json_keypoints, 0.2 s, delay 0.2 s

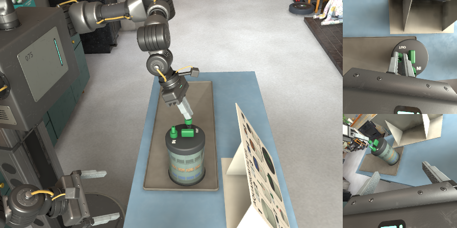R 446 -322 239, 57 66 -49, 55 -75 -37, 110. L 587 45 244, 41 -3 -91, -7 -100 0, 11. Camera 779 -793 901, -23 76 -60, 97 24 -6
{"right": {"points": [377.4, -401.3, 297.4, 410.9, -273.4, 263.4, 481.8, -371.0, 214.9]}, "left": {"points": [538.6, 48.4, 353.9, 586.3, 29.4, 244.3, 588.5, 60.6, 244.3]}}

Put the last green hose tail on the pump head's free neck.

{"right": {"points": [377.9, -401.2, 297.0, 411.5, -273.3, 263.3, 482.4, -370.7, 214.6]}, "left": {"points": [540.0, 49.6, 351.2, 587.9, 36.2, 241.6, 589.4, 56.2, 241.6]}}
